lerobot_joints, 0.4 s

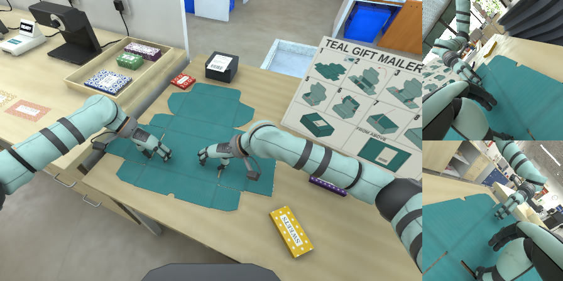R joints 49 38 -54 102 82 -57 -1, 449 -3 19, 4 16 -99, 26 95 17, 39, tips 13 17 104, 17 68 105, 4 68 105. L joints 50 50 -46 82 134 -87 -54, 475 169 20, -3 -15 -99, 26 95 -16, 48, tips 10 -7 104, 18 -68 105, 4 -68 105. Torso joints 229. Base. Head 0 45. Camera 144 1 545, 60 0 -80, 0 -100 0
{"right_j1.pos": 49.5, "right_j2.pos": 38.1, "right_j3.pos": -53.6, "right_j4.pos": 102.3, "right_j5.pos": 82.1, "right_j6.pos": -56.5, "right_j7.pos": -1.1, "right_grip.pos": 48, "right_thumb_x.pos": 13.1, "right_thumb_y.pos": 16.5, "right_thumb_z.pos": 103.8, "right_index_x.pos": 17.5, "right_index_y.pos": 67.6, "right_index_z.pos": 105.1, "right_middle_x.pos": 3.6, "right_middle_y.pos": 68.0, "right_middle_z.pos": 105.4, "left_j1.pos": 50.0, "left_j2.pos": 49.7, "left_j3.pos": -45.7, "left_j4.pos": 81.9, "left_j5.pos": 134.3, "left_j6.pos": -87.1, "left_j7.pos": -54.3, "left_grip.pos": 59, "left_thumb_x.pos": 10.3, "left_thumb_y.pos": -7.1, "left_thumb_z.pos": 104.0, "left_index_x.pos": 17.7, "left_index_y.pos": -67.6, "left_index_z.pos": 105.2, "left_middle_x.pos": 3.5, "left_middle_y.pos": -67.5, "left_middle_z.pos": 105.1, "t1.pos": 229.1, "forward.pos": 0.0, "left.pos": 0.0, "turn_left.pos": 0.0, "pan.pos": 0.0, "tilt.pos": 44.7}

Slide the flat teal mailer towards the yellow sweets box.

{"right_j1.pos": 48.2, "right_j2.pos": 43.1, "right_j3.pos": -52.6, "right_j4.pos": 102.0, "right_j5.pos": 93.8, "right_j6.pos": -56.7, "right_j7.pos": -14.9, "right_grip.pos": 61, "right_thumb_x.pos": 12.7, "right_thumb_y.pos": 5.5, "right_thumb_z.pos": 104.8, "right_index_x.pos": 17.5, "right_index_y.pos": 67.2, "right_index_z.pos": 105.1, "right_middle_x.pos": 3.6, "right_middle_y.pos": 67.6, "right_middle_z.pos": 105.4, "left_j1.pos": 45.9, "left_j2.pos": 50.3, "left_j3.pos": -45.7, "left_j4.pos": 92.1, "left_j5.pos": 125.7, "left_j6.pos": -76.2, "left_j7.pos": -47.0, "left_grip.pos": 41, "left_thumb_x.pos": 15.1, "left_thumb_y.pos": -13.8, "left_thumb_z.pos": 104.3, "left_index_x.pos": 17.7, "left_index_y.pos": -67.9, "left_index_z.pos": 105.2, "left_middle_x.pos": 3.5, "left_middle_y.pos": -67.7, "left_middle_z.pos": 105.1, "t1.pos": 228.4, "forward.pos": 0.1, "left.pos": 0.0, "turn_left.pos": 0.0, "pan.pos": 0.0, "tilt.pos": 44.7}
